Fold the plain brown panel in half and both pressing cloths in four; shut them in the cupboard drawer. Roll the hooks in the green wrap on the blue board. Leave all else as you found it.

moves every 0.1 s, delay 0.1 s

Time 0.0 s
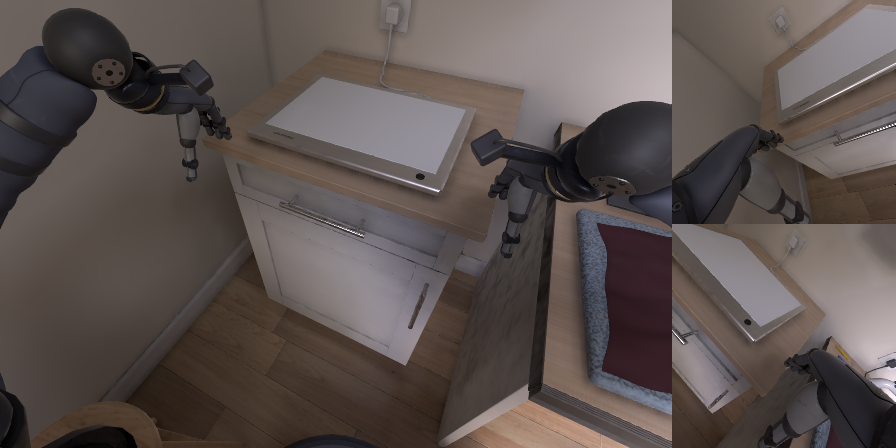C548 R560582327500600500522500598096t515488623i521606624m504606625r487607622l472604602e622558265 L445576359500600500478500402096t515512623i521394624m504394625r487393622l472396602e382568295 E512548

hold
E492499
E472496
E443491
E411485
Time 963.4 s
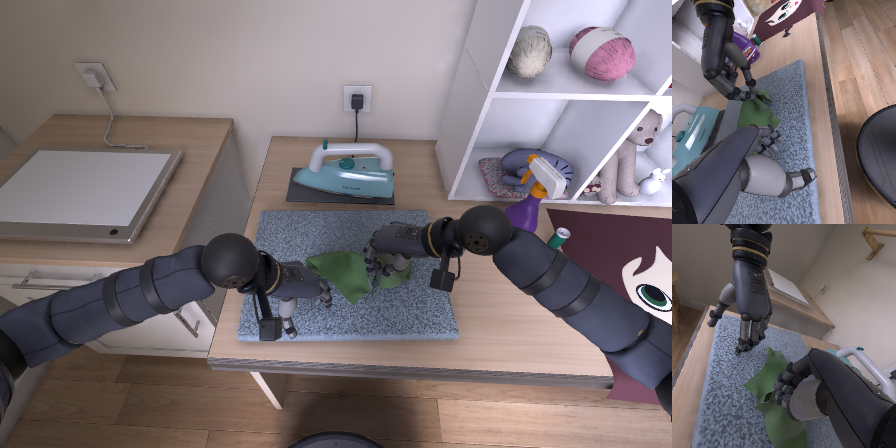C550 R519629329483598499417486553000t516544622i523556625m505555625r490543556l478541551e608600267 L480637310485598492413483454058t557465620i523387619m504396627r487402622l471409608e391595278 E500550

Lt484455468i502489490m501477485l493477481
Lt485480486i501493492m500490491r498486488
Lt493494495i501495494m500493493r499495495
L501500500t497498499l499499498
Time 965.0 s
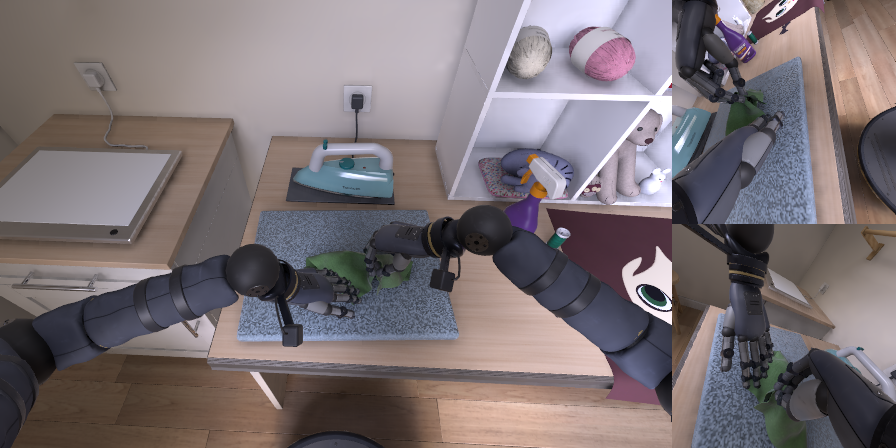C550 R519629329483598499417486553000t516544622i523556625m505555625r490543556l478541551e608600267 L486645311485598492413483454029t555396574i527357597m504347602r482355597l460377585e397599279 E500550

R500501499 L498502498
R499502498 L495501497
R499502497 L494500497
R499501497 L494500497
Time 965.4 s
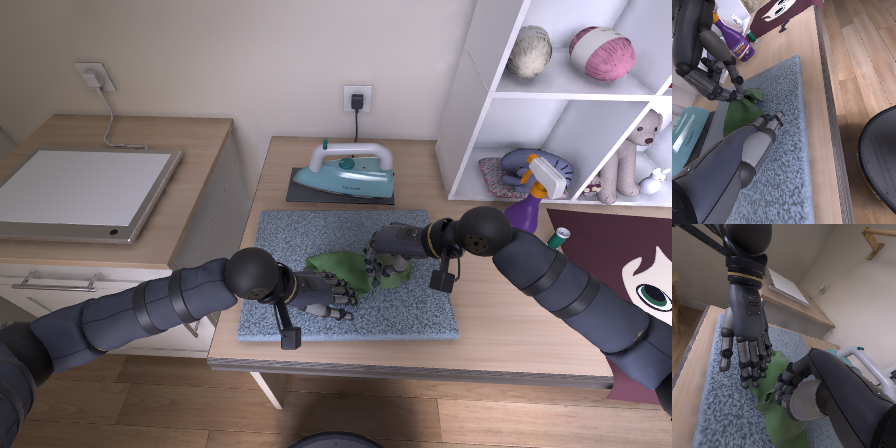C550 R519630329483598499417486553000t516544622i523556625m505555625r490543556l478541551e608600267 L485646310485598492413482454029t555396574i527357597m504347602r482355597l460377585e396599278 E500550

R500501498 L494499497
R500502498 L495499497
R499502497 L495500497
R499502497 L494500497
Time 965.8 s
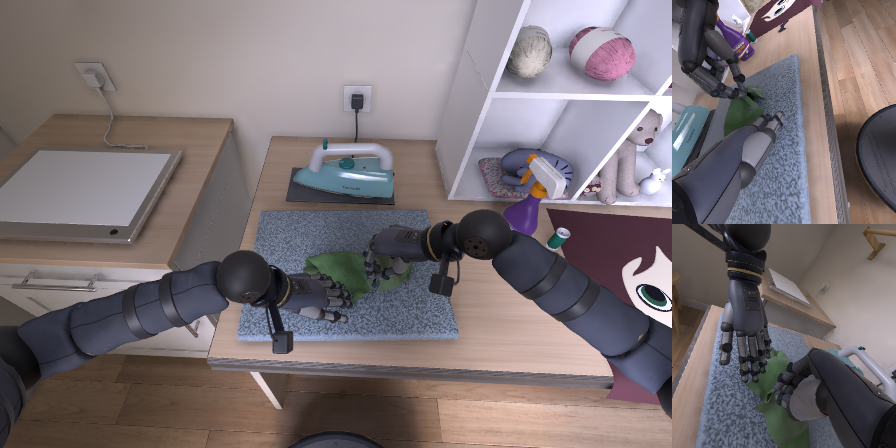C550 R519631328483598499417486553000t516544622i523556625m505555625r490543556l478541551e608600266 L483646309485598492413483454029t555396574i527357597m504347602r482355597l460377585e394599276 E500550

R499503498 L493500497
R500503498 L494500497
R500503497 L494500497
R500502497 L495500497
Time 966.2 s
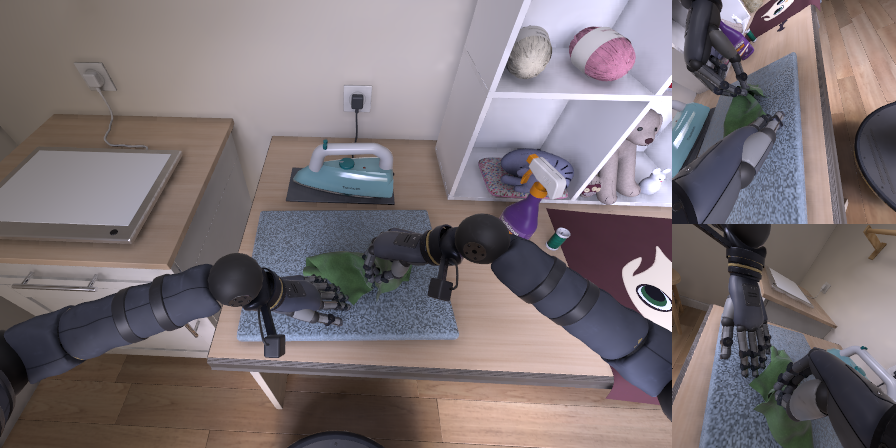C550 R519632327483598499417486553000t516544622i523556625m505555625r490543556l478541551e608601266 L480646308485598492413483454029t555396574i527357597m504347602r482355597l460377585e391598275 E500550

L497500498
hold
hold
hold
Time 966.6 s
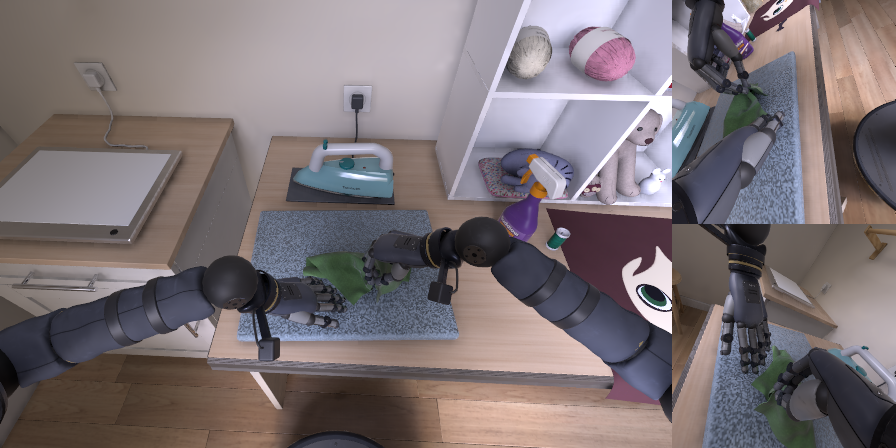C550 R519632326483598499417486553000t516544622i523556625m505555625r490543556l478541551e608601265 L479646307485598492413483454029t555396574i527357597m504347602r482355597l460377585e390597274 E500550

R500500500 L504499502
L508498504
L510497505
L510498505
L509498505
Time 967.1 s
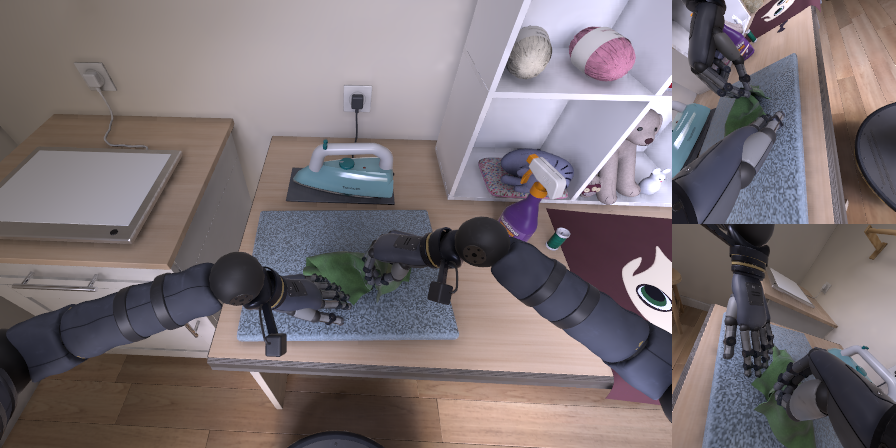C550 R519632326483598499417486553000t516544622i523556625m505555625r490543556l478541551e608601265 L482645309485598492413483454029t555396574i527357597m504347602r482355597l460377585e392598276 E500550

L509498504
L505500503
L502503501
L500505500
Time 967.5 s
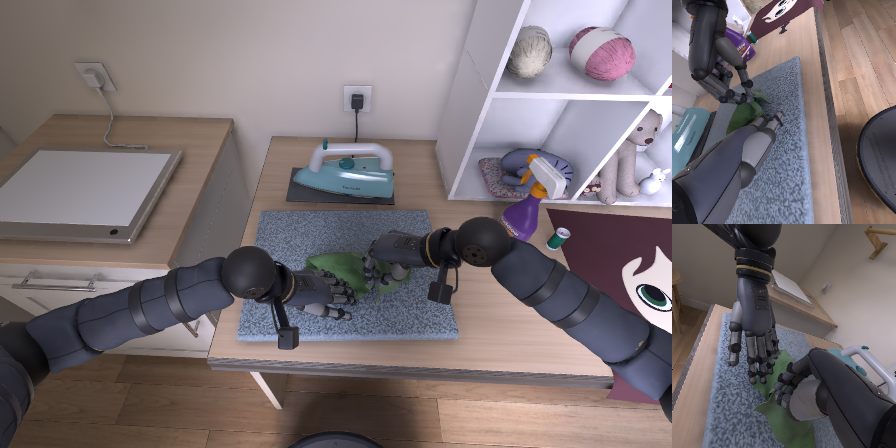C550 R519632326483598499417486553000t516544622i523556625m505555625r490543556l478541551e608601265 L485645310485598492413482454029t555396574i527357597m504347602r482355597l460377585e396599278 E500550

L500505499
L500504499
L500504500
L500503500
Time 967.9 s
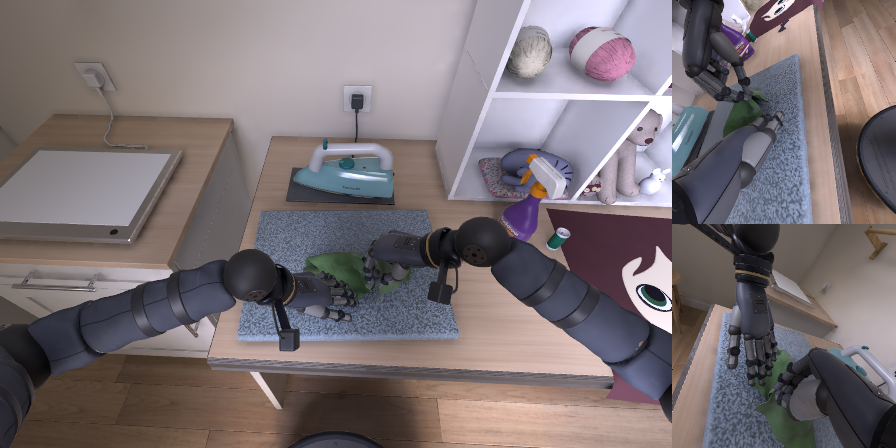C550 R519632326483598499417486553000t516544622i523556625m505555625r490543556l478541551e608601265 L485647310485598492413483454029t555396574i527357597m504347602r482355597l460377585e396600277 E500550

hold
hold
hold
L499501500
L497501499
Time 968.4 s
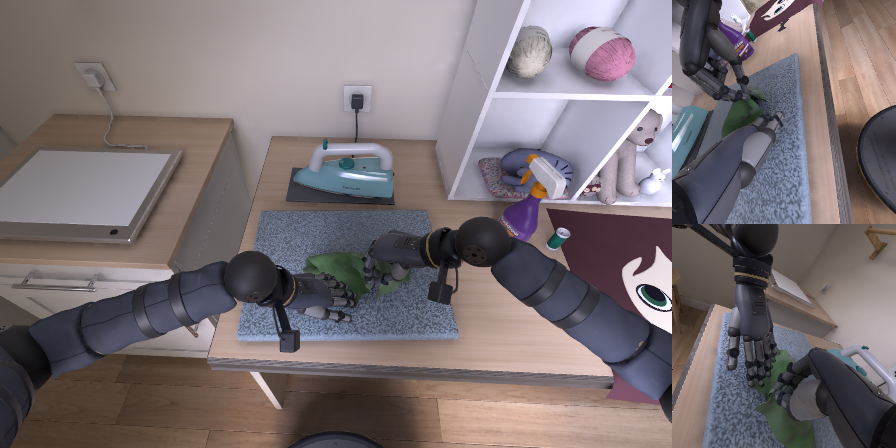C550 R519632326483598499417486553000t516544622i523556625m505555625r490543556l478541551e608601265 L485647310485598492413483454029t555396574i527357597m504347602r482355597l460377585e396600277 E500550

L495500498
L494500497
L494500496
L494500496
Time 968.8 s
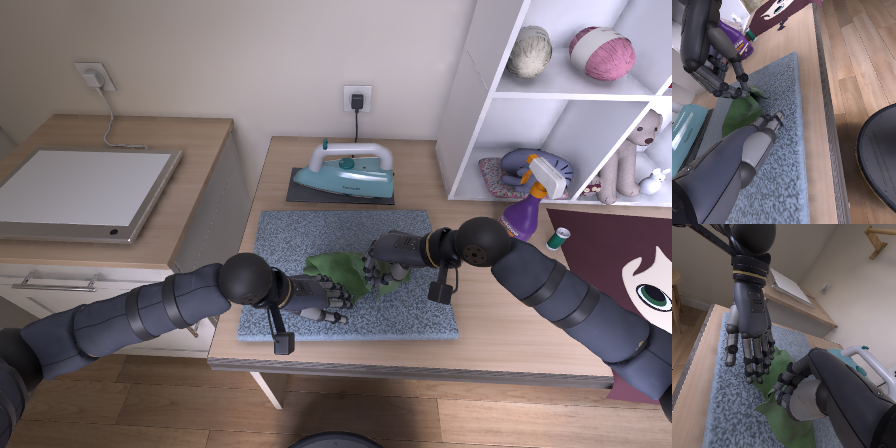C550 R519632326483598499417486553000t516544622i523556625m505555625r490543556l478541551e608601265 L483648309485598492413483454030t555396574i527357597m505346601r482355597l460377585e394599276 E500550

L494500497
L494500498
L494500498
L493500497
